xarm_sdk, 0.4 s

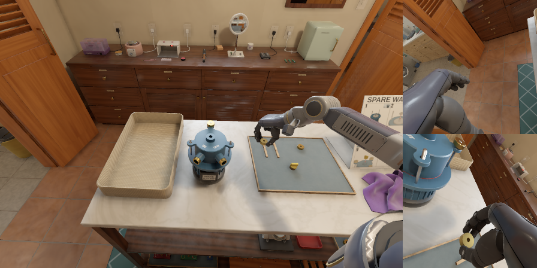R 518 -336 140, 0 0 -100, 86 51 0, 20, tips 15 28 124, 24 63 125, 6 62 125, -10 42 56, -22 41 51. L 378 441 308, 0 0 -100, -94 -35 0, 96, tips 15 12 123, 21 -106 124, 4 -106 125, -13 -107 122, -28 -104 102. Base. Head -12 45. Camera 99 -4 646, 70 -15 -70, -21 -98 1
right.set_servo_cartesian([517.9, -336.3, 140.4, -180.0, 0.1, 120.6])
right.set_gripper_position(177)
right.move_thumb(14.8, 27.8, 124.3)
right.move_index(23.6, 63.2, 125.0)
right.move_middle(5.6, 62.4, 125.4)
right.move_ring(-10.2, 42.0, 56.3)
right.move_little(-21.6, 41.3, 51.4)
left.set_servo_cartesian([377.7, 441.4, 307.7, -179.7, 0.1, -69.7])
left.set_gripper_position(850)
left.move_thumb(15.0, 12.0, 123.1)
left.move_index(21.1, -105.7, 124.2)
left.move_middle(4.0, -106.2, 125.3)
left.move_ring(-12.5, -106.9, 121.5)
left.move_little(-28.1, -104.4, 102.2)
base.move(0.0, 0.0, 0.0)
head.move(-11.9, 45.1)

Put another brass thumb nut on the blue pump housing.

right.set_servo_cartesian([508.3, -280.3, 188.7, -180.3, 0.0, 157.1])
right.set_gripper_position(45)
right.move_thumb(16.1, 39.9, 121.1)
right.move_index(22.8, 57.7, 123.3)
right.move_middle(6.3, 57.1, 123.5)
right.move_ring(-10.4, 42.2, 56.1)
right.move_little(-21.2, 41.3, 51.2)
left.set_servo_cartesian([377.9, 441.3, 307.5, -179.7, 0.1, -69.7])
base.move(0.1, -0.1, 0.0)
